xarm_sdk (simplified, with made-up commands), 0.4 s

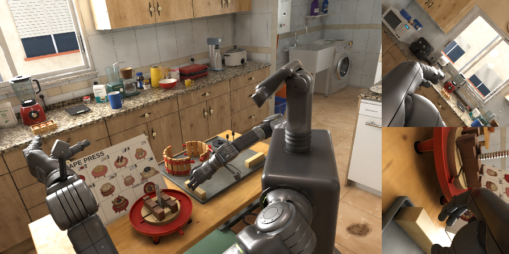R 414 -234 889, 51 -29 -81, 51 86 1, 35, tips 14 22 124, 24 72 125, 6 72 125, -10 40 66, -21 39 60. L 543 261 1353, 36 -93 2, -92 -36 -16, 96, tips 15 12 123, 21 -106 124, 4 -106 125, -13 -107 122, -28 -104 102. Base. Camera 13 671 1622, 37 -83 -41, -93 -36 -10
right.set_servo_cartesian([414.2, -234.0, 888.7, 179.6, 36.1, 149.2])
right.set_gripper_position(313)
right.move_thumb(14.4, 21.6, 124.4)
right.move_index(24.0, 71.8, 125.5)
right.move_middle(6.4, 72.2, 125.0)
right.move_ring(-10.0, 40.0, 66.1)
right.move_little(-21.5, 38.9, 59.8)
left.set_servo_cartesian([542.5, 261.5, 1353.4, -84.2, -80.9, -164.7])
left.set_gripper_position(850)
left.move_thumb(15.0, 12.0, 123.1)
left.move_index(21.1, -105.6, 124.2)
left.move_middle(4.0, -106.2, 125.3)
left.move_ring(-12.6, -106.9, 121.5)
left.move_little(-28.1, -104.4, 102.2)
base.move(0.0, 0.0, 0.0)

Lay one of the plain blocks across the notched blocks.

right.set_servo_cartesian([415.2, -232.5, 864.5, 179.9, 35.6, 148.9])
right.set_gripper_position(316)
right.move_thumb(14.6, 21.3, 124.4)
right.move_ring(-10.0, 40.0, 65.6)
right.move_little(-21.0, 39.3, 59.1)
left.set_servo_cartesian([542.6, 261.4, 1353.4, -84.4, -80.9, -164.6])
